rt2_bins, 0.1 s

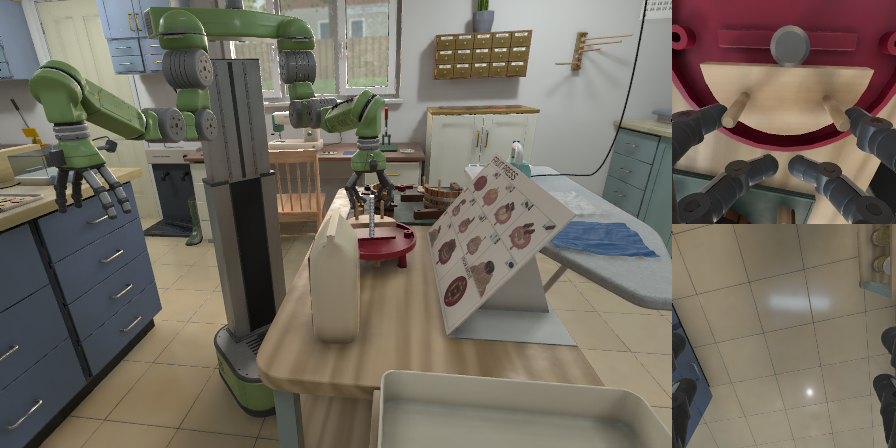R 393 -548 216, 0 0 -100, 84 55 0, 126, tips 18 -74 147, 18 74 147, -18 74 147, -18 -74 147. L 597 82 137, 0 1 -100, -56 -83 -1, 75, tips 18 46 146, 18 -44 146, -18 -11 142, -18 11 142. Base. Camera 1333 -580 462, -75 55 -37, 60 80 -3

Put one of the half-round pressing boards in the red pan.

0 128 128 128 128 128 128 0 128 128 128 128 128 128 128 128 128 128 128 128 130 127 124 129 129 130 133 128 128 128 128 128 128 128 128 128 128 128 128 128 128 128
